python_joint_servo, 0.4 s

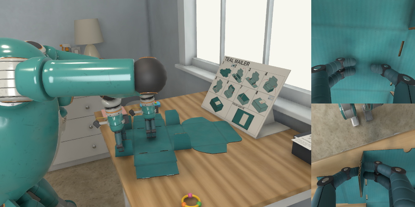R joints 101 46 -95 129 70 -74 34, 331 -75 36, 8 -2 -100, 26 97 0, 3, tips 0 -12 130, 12 7 131, -12 7 131. L joints 84 35 -71 89 71 -85 -34, 486 44 2, 1 0 -100, 26 97 0, 29, tips 0 23 130, 12 -22 130, -12 -23 131. Torso joints 435. Base. Camera 179 -933 524, 31 89 -34, 93 -35 -7
right.servo_j([1.755, 0.808, -1.662, 2.260, 1.225, -1.297, 0.589])
right.gripper.move(0.003)
right.move_thumb(0.000, -0.012, 0.130)
right.move_index(0.012, 0.007, 0.131)
right.move_middle(-0.012, 0.007, 0.131)
left.servo_j([1.463, 0.615, -1.231, 1.560, 1.238, -1.476, -0.589])
left.gripper.move(0.029)
left.move_thumb(0.000, 0.023, 0.130)
left.move_index(0.012, -0.022, 0.130)
left.move_middle(-0.012, -0.023, 0.131)
torso.move(0.435)
base.move(0.000, 0.000, 0.000)

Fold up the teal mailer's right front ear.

right.servo_j([1.755, 0.825, -1.667, 2.269, 1.220, -1.291, 0.559])
right.gripper.move(0.000)
right.move_thumb(0.000, -0.003, 0.124)
right.move_index(0.012, -0.001, 0.126)
right.move_middle(-0.012, 0.000, 0.126)
left.servo_j([1.472, 0.624, -1.220, 1.584, 1.250, -1.504, -0.547])
left.gripper.move(0.036)
left.move_thumb(0.000, 0.026, 0.131)
left.move_index(0.012, -0.028, 0.134)
left.move_middle(-0.012, -0.024, 0.133)
